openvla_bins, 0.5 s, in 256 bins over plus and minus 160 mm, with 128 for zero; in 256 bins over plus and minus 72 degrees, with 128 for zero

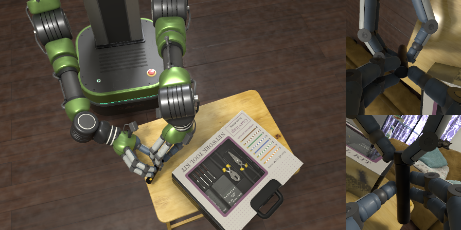R -55 154 895, 73 61 -31, -53 24 -81, 12, tips 0 -15 145, 12 14 145, -12 13 145. L -30 123 869, -39 74 55, 69 -16 71, 8, tips 0 13 145, 12 -12 145, -12 -11 146. Camera 1573, 1 -46 -89

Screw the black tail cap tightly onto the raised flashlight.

128 128 128 128 128 128 0 128 128 128 128 128 128 128 128 129 128 129 127 90 202 183 0 128 128 128 128 128 128 128 128 128
